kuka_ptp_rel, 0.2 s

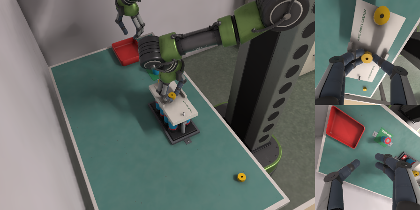R joints 1 -20 103 -36 -62 -115, 363 -285 904, 0 0 -100, -58 82 0, 35, tips 0 -26 145, 12 26 146, -12 26 146. L joints -28 3 69 25 -103 39, 345 32 834, 1 0 -100, -98 -21 -1, 17, tips 0 18 144, 12 -16 146, -12 -16 146. Torso joints 829. Base. Camera 635 618 1557, -24 -60 -76, -90 43 -6

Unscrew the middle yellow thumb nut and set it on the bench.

R: GRIP(35.4)
L: PTP_REL {A1 2.20, A2 -4.52, A3 5.03, A4 7.33, A5 12.63, A6 18.11}
L: GRIP(2.1)
